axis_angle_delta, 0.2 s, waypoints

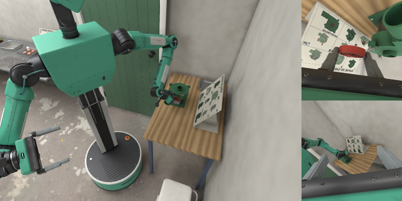R 479 -225 616, 9 99 -11, 91 -13 -40, 110. L 261 535 204, 20 74 -64, -97 25 -1, 56. Base. Camera 922 -133 1151, -58 38 -72, 57 82 -2

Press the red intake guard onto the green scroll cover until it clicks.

right position: 0.0 0.0 0.0; rotation: -0.58 0.81 -0.11 0.1
left position: -5.1 3.9 1.2; rotation: 0.26 0.22 0.94 2.1; gripper: 4.7
base: 0.0 0.0 0.0
